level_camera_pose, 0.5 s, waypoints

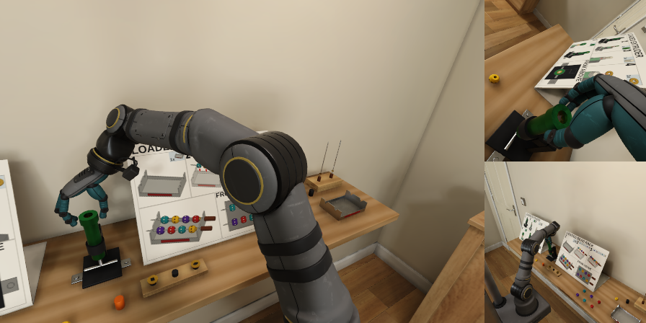R -298 352 402, 1 100 2, -90 2 -44, 39, tips 12 13 104, 17 65 105, 3 65 105. Base. Camera 516, 3 44 90, 100 -7 0
R426588350501600502410502456039t500500500i500500500m500500500 B500500500

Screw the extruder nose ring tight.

R426588351499600501468501405032t500503500i500499500m501497500
